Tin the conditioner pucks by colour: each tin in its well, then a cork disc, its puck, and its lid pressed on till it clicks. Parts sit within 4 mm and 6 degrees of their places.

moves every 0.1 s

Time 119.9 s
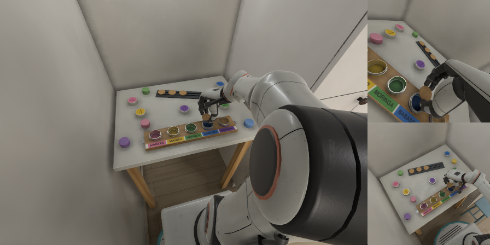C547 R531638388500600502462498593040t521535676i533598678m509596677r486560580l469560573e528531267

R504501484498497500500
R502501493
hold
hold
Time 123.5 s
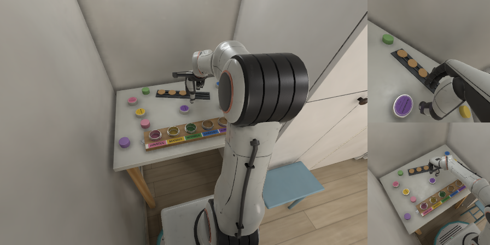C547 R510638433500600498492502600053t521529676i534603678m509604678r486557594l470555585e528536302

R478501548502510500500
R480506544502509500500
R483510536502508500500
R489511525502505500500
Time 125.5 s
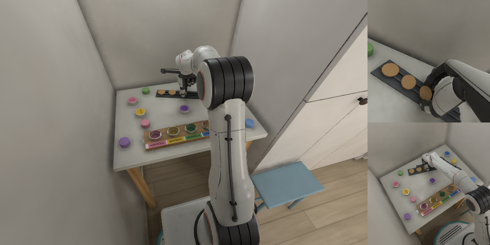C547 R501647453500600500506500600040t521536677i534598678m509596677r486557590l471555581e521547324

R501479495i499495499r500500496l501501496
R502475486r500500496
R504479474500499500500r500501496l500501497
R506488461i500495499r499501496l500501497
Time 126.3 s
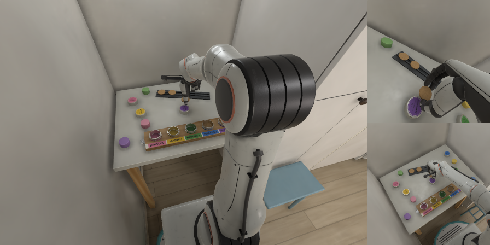C547 R505638423500600502503498600040t521536677i534598678m509596677r486558581l469558573e526534297

R507499447498498500500r500502498l500501499
R508499446498498499500
R508499446
R507500446498498500500r499502499
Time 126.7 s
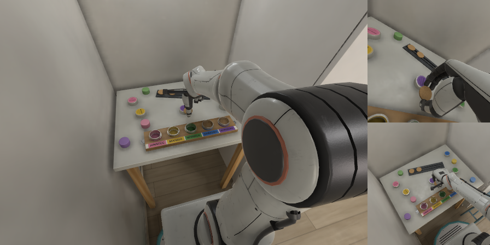C547 R508638400500600502501498600040t521536677i534598678m509596677r486560580l469559573e529531276

R507500449498498500500
R507500452498498500500
R505500460
R504501473498499500500
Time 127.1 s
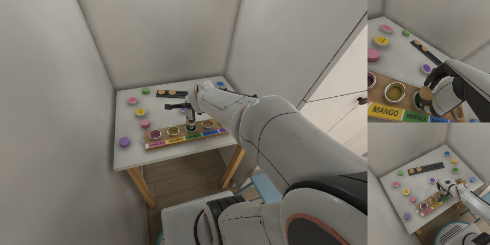C547 R510638381500600502498498600040t521536677i534598678m509596677r485561579l469559572e533533256

R502501485
hold
R500500499
hold
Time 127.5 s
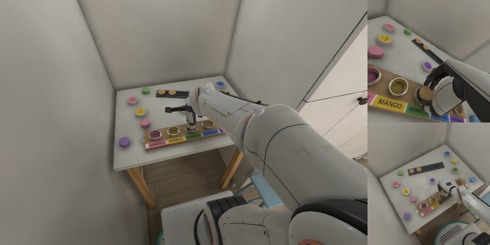C547 R510638378500600500498500600040t521536677i534598678m509596677r485561579l469559572e534534252

hold
R501501501
R501503501
R500504501
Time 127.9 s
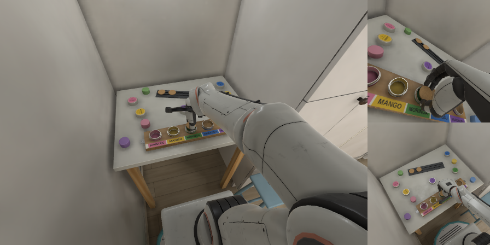C547 R510639379500600500498500600040t521536677i534598678m509596677r485561579l469559572e534533253

R500504500t500505499i499496500
R500503500t500502500i500499500m500499500
R500502500t500499500i500501500m500501500
Rt500499500m500502500
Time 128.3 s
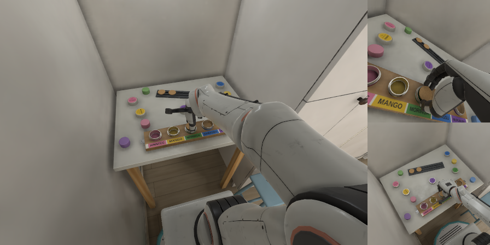C547 R510641379500600500498500600042t521535677i534598678m509597677r485561579l469559572e534533254

Rt500498500i500502500m500502500
R501500500t500498500i500503500m500503500
Rt500497500i500503500m500503500
Rr500499502l500500503
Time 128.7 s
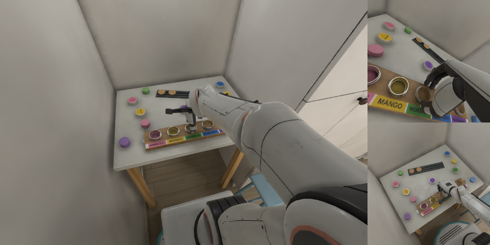C547 R510641379500600500498500600048t521532677i534602678m509601677r485561580l469559573e534533254

R500499501m500502500r500497509l500499505
R498495506t501498500i500501500m500502501r500498506l501497508
R495491514l501498504
R491492526500501500500r501498505l502497505
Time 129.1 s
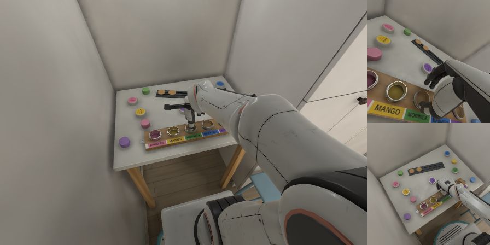C547 R508638383500600500498500600052t521530677i534603678m509603678r485558587l469557580e533533256

R487496537m500501500l501498504
R485499544500501500500
R483500547501502500500r500500503l500500502
R483500548
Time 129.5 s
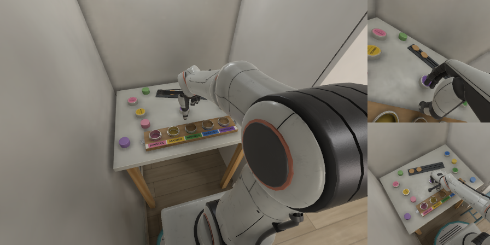C547 R502638402500600499500501600052t521530677i534603678m509604678r486556592l470555584e529531275

R483499549501501500500r499501502l500501501
R484499548501502500500
R483499547
R483499547502501501500
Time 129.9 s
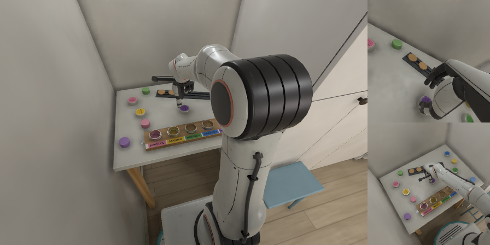C547 R494638423501600498502502600052t521530677i534603678m509604678r486557594l469556585e524534296

R484499547502502501500
R484499548i499500500
R484499547502502500500
R485504543
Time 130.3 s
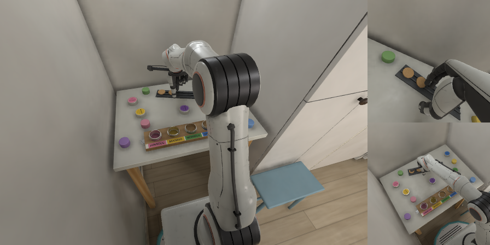C547 R488638444500600498505502600052t521530677i533603678m509604678r485557594l469556585e518542314

R487509536502501500500
R491511526
R495508515
R499503507
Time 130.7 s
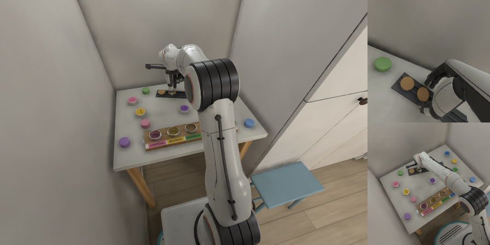C547 R484643454501600499506501600052t521530677i533603678m509604678r485557594l469556585e515549325

hold
R501499499
hold
R500500499
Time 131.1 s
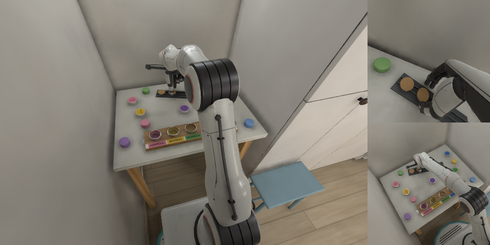C547 R484643454500600500506500600052t521530677i533603678m509604678r485557594l469556585e515549325

R500506499
R501512499t500503500i500496500m500496500
R501513499t500506500i500494500m500494500
R501508499i500494500m500494500
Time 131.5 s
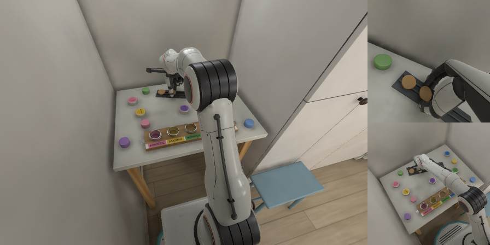C547 R484648454500600500506500600044t522534677i533599678m509599678r485557594l469556585e514550326

R501502499t500505500i500494500m500494500
R501501499t500502499i500498499m500499499
Rt500505499i500497499m500498499r500500497l501500498
Rt500508499i500497499r500500496l501501496
R501499498m500498499r500500496
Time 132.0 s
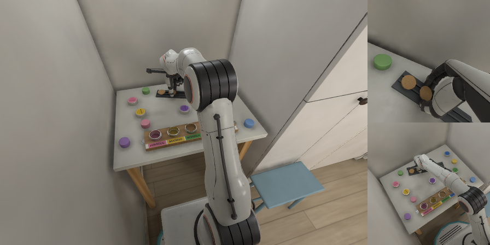C547 R484648454500600500506500600041t521535677i534598678m509597678r486557591l470556583e514550326

R500492498t501508498i499495499m500497499r500500496l501501496
R500483497t501507498i499494499m500496499r500501496l501501497
R501476491r500501496l501501497
R502476481500498500500t501505499i500495499m500497499r500501496l500501497
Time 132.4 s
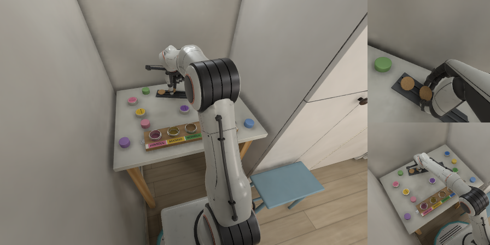C547 R484643453500600500506500600040t521535676i534597678m509596678r486558587l470557579e515548323

R503485467500497500500t501507499r500501496l500501497
R504494457499496500500t501508499r500501496l500501497
R504499451499496500500r500501497l500501497
R504499449499496500500r500501497l500501497
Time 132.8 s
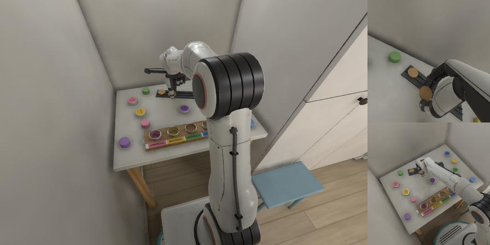C547 R485638436500600501500499600040t521535677i534597678m509596677r486559582l469559574e519539309

R504499449499495500500i499495499r500502498
R504500448499495500500
R504500449498495500500
R504499448498495500500
